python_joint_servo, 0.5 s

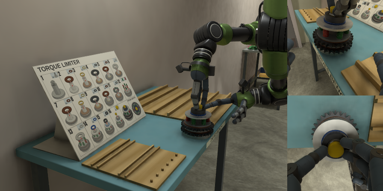R joints -59 8 84 23 -58 141, 299 221 110, 1 0 -100, 3 -100 0, 19, tips 0 -20 145, 12 16 147, -12 18 147. L joints -94 -8 62 -69 -99 -130, 243 128 62, 53 81 -26, 84 -55 0, 126, tips 0 73 146, 12 -72 147, -12 -73 146. Torso joints 838. Base. Camera 45 1079 392, 46 -85 -28, -88 -47 0
right.servo_j([-1.038, 0.134, 1.461, 0.407, -1.013, 2.468])
right.gripper.move(0.019)
right.move_thumb(0.000, -0.020, 0.145)
right.move_index(0.012, 0.016, 0.147)
right.move_middle(-0.012, 0.018, 0.147)
left.servo_j([-1.638, -0.147, 1.081, -1.206, -1.719, -2.276])
left.gripper.move(0.126)
left.move_thumb(0.000, 0.073, 0.146)
left.move_index(0.012, -0.072, 0.147)
left.move_middle(-0.012, -0.073, 0.146)
torso.move(0.838)
base.move(0.000, 0.000, 0.000)

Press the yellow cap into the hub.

right.servo_j([-1.032, 0.124, 1.522, 0.401, -1.064, 2.484])
right.gripper.move(0.032)
right.move_thumb(0.000, -0.025, 0.145)
right.move_index(0.012, 0.024, 0.147)
right.move_middle(-0.012, 0.024, 0.147)
left.servo_j([-1.637, -0.146, 1.081, -1.207, -1.718, -2.277])
left.move_thumb(0.000, 0.074, 0.146)
